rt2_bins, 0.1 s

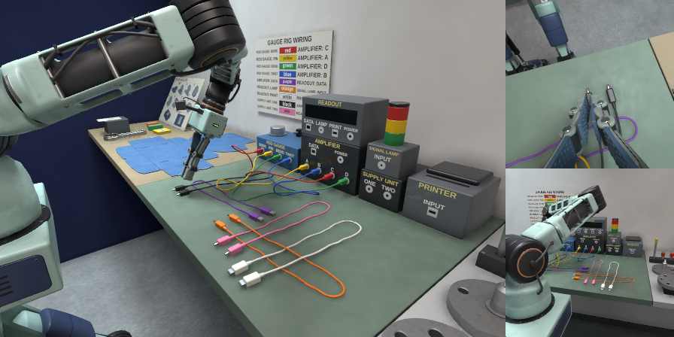R 422 194 66, -43 9 -90, 4 100 9, 6. Base. Camera 131 -537 355, 54 77 -35, 81 -58 -3

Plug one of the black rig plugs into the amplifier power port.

0 127 128 128 122 127 127 203 128 128 128
